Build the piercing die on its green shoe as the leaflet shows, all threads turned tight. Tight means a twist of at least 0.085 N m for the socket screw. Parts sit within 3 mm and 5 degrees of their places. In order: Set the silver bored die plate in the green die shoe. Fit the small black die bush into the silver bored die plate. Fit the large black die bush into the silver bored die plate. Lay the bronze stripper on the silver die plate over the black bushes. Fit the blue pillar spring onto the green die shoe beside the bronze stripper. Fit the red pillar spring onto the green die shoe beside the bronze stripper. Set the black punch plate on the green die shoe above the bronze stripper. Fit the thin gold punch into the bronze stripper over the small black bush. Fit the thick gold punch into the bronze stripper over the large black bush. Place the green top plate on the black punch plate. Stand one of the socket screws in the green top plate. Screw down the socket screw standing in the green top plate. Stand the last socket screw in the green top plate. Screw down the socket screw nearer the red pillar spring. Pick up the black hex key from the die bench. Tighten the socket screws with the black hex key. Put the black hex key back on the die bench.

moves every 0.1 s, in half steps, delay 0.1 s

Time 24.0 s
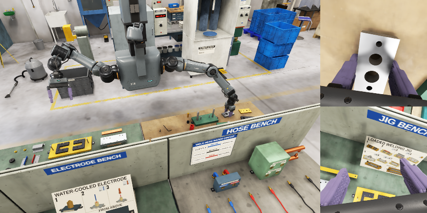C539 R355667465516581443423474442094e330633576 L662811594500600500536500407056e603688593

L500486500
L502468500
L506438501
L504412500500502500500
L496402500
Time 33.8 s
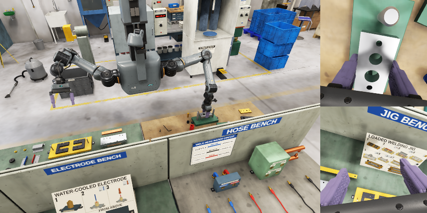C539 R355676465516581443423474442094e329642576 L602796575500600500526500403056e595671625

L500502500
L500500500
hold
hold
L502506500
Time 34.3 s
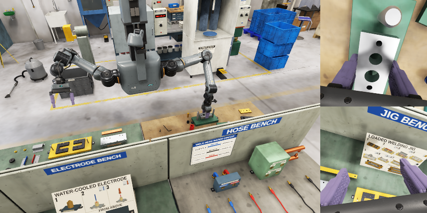C539 R355676465516581443423474442094e329642576 L602797575500600500526500403056e595672624

L502516500
L500524500
L502526500
L502520500
L500512500
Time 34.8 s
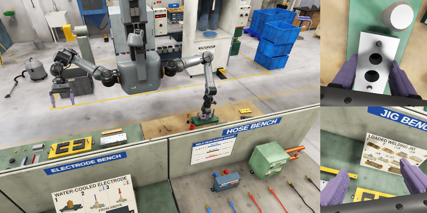C539 R355676465516581443423474442094e329642576 L602804575500600500526500403056e597674620

hold
L502498500
hold
hold
L500502500500502500510
L500502500500502500507
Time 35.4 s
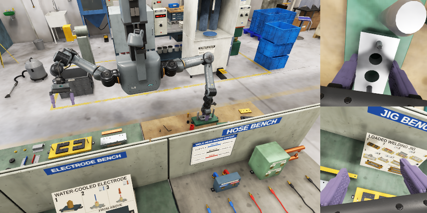C539 R355676465516581443423474442094e329642576 L602805575500600500525500403056e598675619

hold
hold
L500496500
L500486500
L500474500
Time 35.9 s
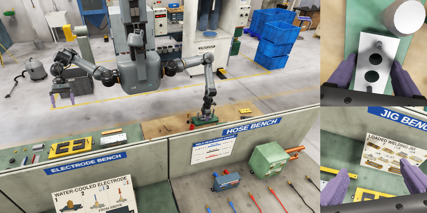C539 R355676465516581443423474442094e329642576 L602804575500600500525500403063e597674620

L500464502e487490527
L500462500e484492530
L500470500
L500482500
hold
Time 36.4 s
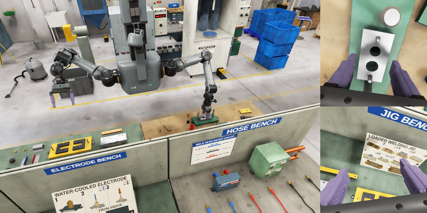C539 R355676465516581443423474442094e329642576 L602796575500600500525500403063e594672626

L500498500
hold
hold
R500496500 L500496500
R500482500e500482500 L500482500e500482500
R500466500e500464500 L500466500e500464498
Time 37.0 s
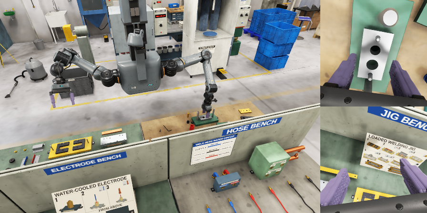C539 R355675465516581443423474442094e329641576 L602795575500600500525500403063e594670626

R500458500e500456500 L500460500e502456496
R500464500e500462500 L500464500e502462498
R500474500e500474500 L500474500e500474498
hold
hold
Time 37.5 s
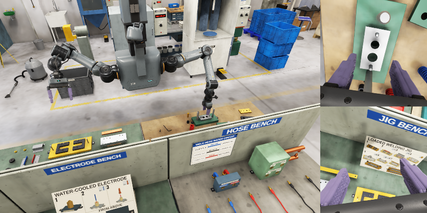C539 R355666465516581443423474442094e329633576 L602786575500600500525500403063e594662626

hold
hold
hold
L496484498500500500481
L489468495
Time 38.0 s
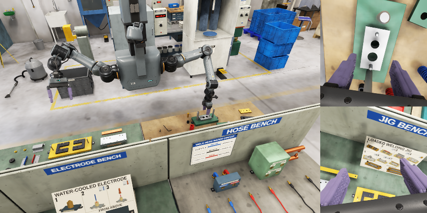C539 R355666465516581443423474442094e329633576 L601784575500600500525500403063e594661626

L468460482
L443458469
L425468458
L413480455
L407490450e526526457
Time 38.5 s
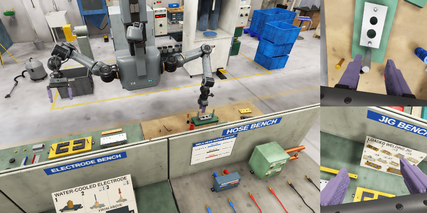C539 R355666465516581443423474442094e329633576 L585775566500600500525500403044e595661625

L407496450
L409498450
R500500500 L409500450
L407500450500498500500
L407500450
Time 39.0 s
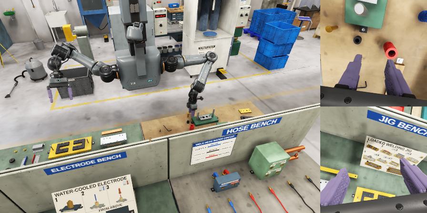C539 R355666465516581443423474442094e329633576 L560774553500600500525500403044e603672602

L407500450
L407500452e497550350
L407500450e481542342
L407500450e463526332
L407500450e447502328
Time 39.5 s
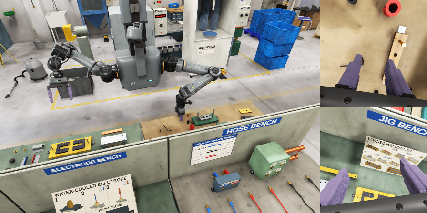C539 R355666465516581443423474442094e329633576 L534774539500600500526500403044e601684560

L409500450e430480332
L409500450e412472346
L407500452e404470365
L407504452e399476389
L409510452e404494413
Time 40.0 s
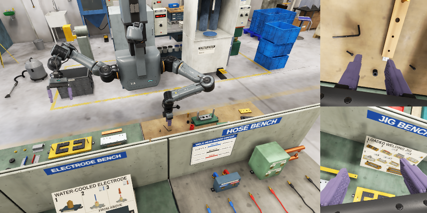C539 R355666465516581443423474442094e329633576 L509775525500600500526500403044e576678520

L413526453
L419542458
L430560465
L445576471
L464584481
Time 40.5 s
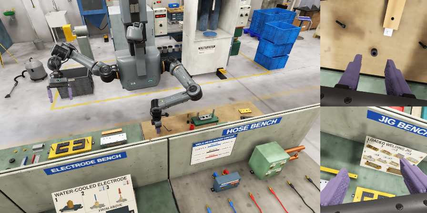C539 R355666465516581443423474442094e329633576 L489789514500600501526500403044e555688509

L481584490
L493566495
L498544498
L502522500
L502508500
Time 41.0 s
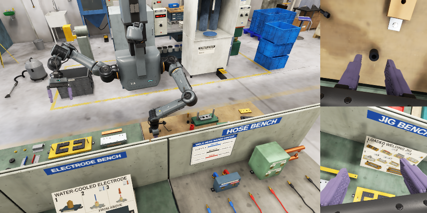C539 R355666465516581443423474442094e329633576 L486804513500600500526500403044e551699510

hold
hold
L506510503
L510520503
L508522503
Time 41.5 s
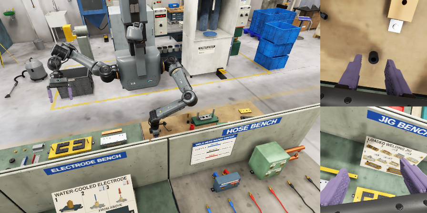C539 R355666465516581443423474442094e329633576 L487806513500600500526500403044e551700511

L502520500
hold
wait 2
L500500500500500500460
L500500500500500500460
L500500500500500500460
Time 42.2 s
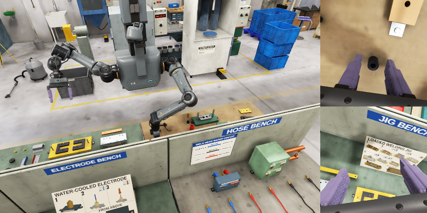C539 R355666465516581443423474442094e329633576 L488809513500600500526500403044e551701512

hold
L500500500500500500460
hold
hold
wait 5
R500496500 L500498500
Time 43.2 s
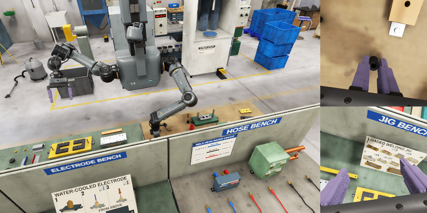C539 R355666465516581443423474442094e329633576 L488809513500600500526500403019e551701512

R500486500e500486500 L500486500e500490502
R500472500e500470502 L498472500e500474502
R500460500e500458500 L498460500e498460500
R500450500e502454500 L500450500e500454498
R500450500e502456498 L502450500e502454498
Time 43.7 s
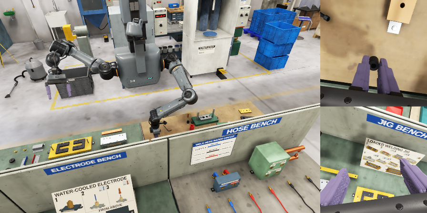C539 R355657465516581443423474442094e330624576 L487800513500600500526500403019e552693512

R500458500e500460500 L500458500e500460500
R500462500e500460500 L500462500e500460500
R500460500e500460500 L500458500e500460500
R500460500e500460500 L500458500e500460500
R500460500e500460500 L500460500e500460500
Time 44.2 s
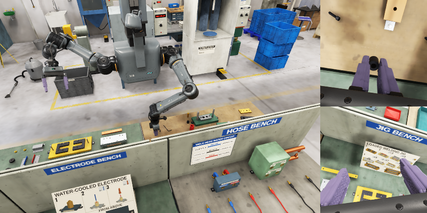C539 R355646466516581443423474442094e330613576 L488788513500600500526500403019e552682512

R500462500e500460500 L500462500e498462500
R500464500e500462500 L500462500e500462500
R500466500e498464500 L500466500e498464500
R500474500e498468502 L500476500e496468501
R500488500 L500488500e498482502
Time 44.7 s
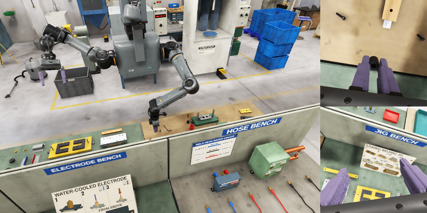C539 R355636465516581443423474442094e330603576 L488779513500600500526500403019e551672512

hold
hold
hold
hold
L504484502
L511468505
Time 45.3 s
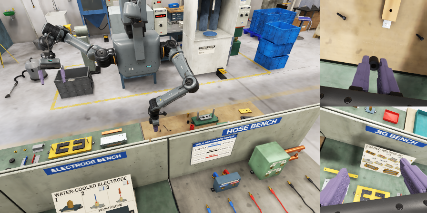C539 R355636465516581443423474442094e329602576 L488778513500600500526500403019e552671512

L534458516
L557458529
L576468540
L585478545e581470542
L591488548e584470553
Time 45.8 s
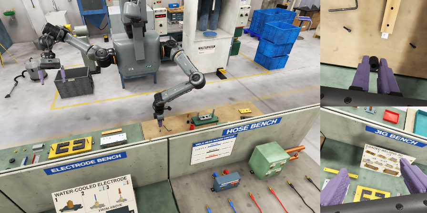C539 R355636465516581443423474442094e329602576 L501769520500600500526500403019e569663519

L591494548e587474565
L589498549e588490588
L589500549e589498610
L591502550e585498629
L593500548e572484630
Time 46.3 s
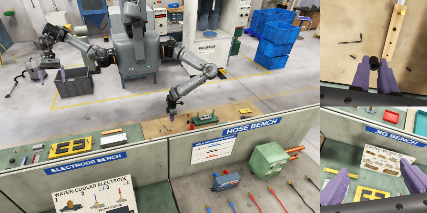C539 R355636465516581443423474442094e329602576 L526767534500600500526500403019e593660545

L591500548e560478634
L591500548e545476639
L593500550
L593500548
L591500548
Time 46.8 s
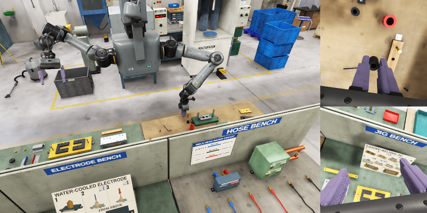C539 R355636466516581443423474442094e330602576 L552767547500600500526500403019e604651582

L589500547
L591500548
L591500548
L591500550
L591504548
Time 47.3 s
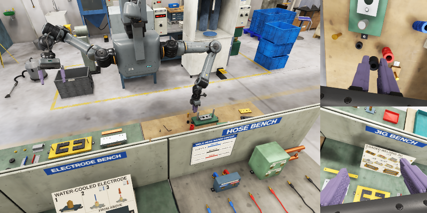C539 R355636466516581443423474442094e329602576 L577768561500600500526500403019e602642607

L591514548
L587524545
L579542542
L568560535
L549576524
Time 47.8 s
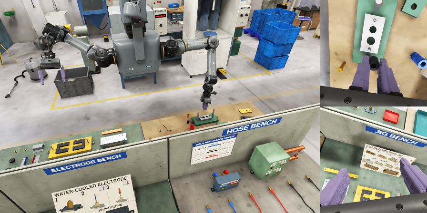C539 R355636466516581443423474442094e330602576 L600775573500600500526500403019e601641609

L532584516
L515572508
L505556505e500542464
L502536502500500498500e499530480
L500520504
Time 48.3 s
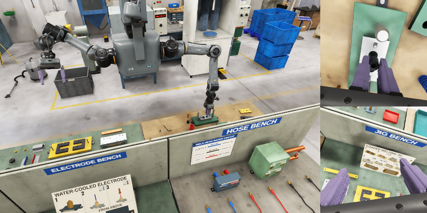C539 R355636465516581443423474442094e330602576 L606794577500600500526500403019e603652597

L500506496
hold
L500500500
hold
hold
L500504500
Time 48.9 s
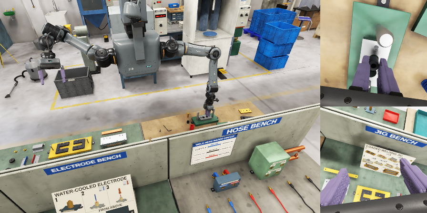C539 R355636465516581443423474442094e329602576 L606796576500600500526500403019e603653596

L500508500
L500508500
L500504500
L500502500
L500502500
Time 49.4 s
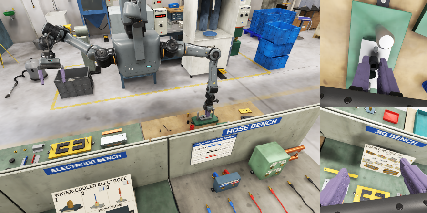C539 R355636465516581443423474442094e329602576 L606797576500600500526500403019e603654595

L500504500500500502500
L500504502
hold
hold
L500500500
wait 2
L500506500
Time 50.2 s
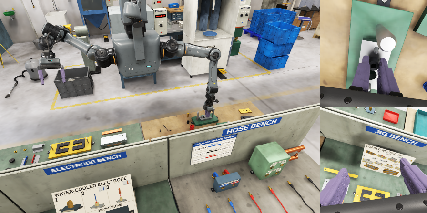C539 R355636465516581443423474442094e329602576 L606798576500600500526500403019e603655594

L500512500
L500512500
L500508500
L500504500
hold
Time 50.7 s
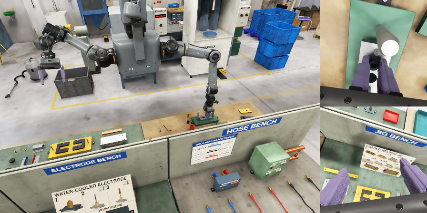C539 R355636465516581443423474442094e329602576 L606801576500600500526500403019e603657593

hold
L500500500500500500510
L500500500500500500508
hold
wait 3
L500498500
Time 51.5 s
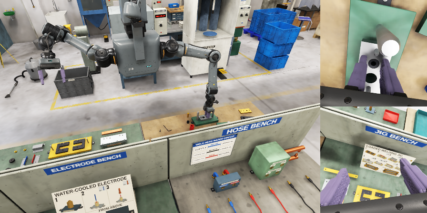C539 R355636465516581443423474442094e329602576 L606801576500600500526500403027e603657593

L500482500
L500464500
L498438500
L490418497500500500522
L472410495
